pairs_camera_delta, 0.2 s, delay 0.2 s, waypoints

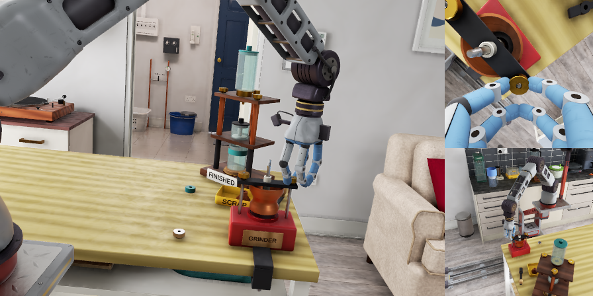R 173 71 908, -9 96 26, 63 -15 76, 17, tips 19 -16 146, 18 17 147, -18 5 143, -18 -5 142. Base. Camera 454, 10 -96 -26

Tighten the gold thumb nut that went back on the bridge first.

position x=+1 y=+0 z=+1 rotation rx=+0.0 ry=+0.8 rz=+0.2 grip=+5 thumb thumb_x=+0 thumb_y=-3 thumb_z=+0 index index_x=+0 index_y=+3 index_z=+0 middle middle_x=+0 middle_y=+3 middle_z=+0 ring ring_x=+0 ring_y=-3 ring_z=+0 | base forward=+0 left=+0 turn_left=+0.0
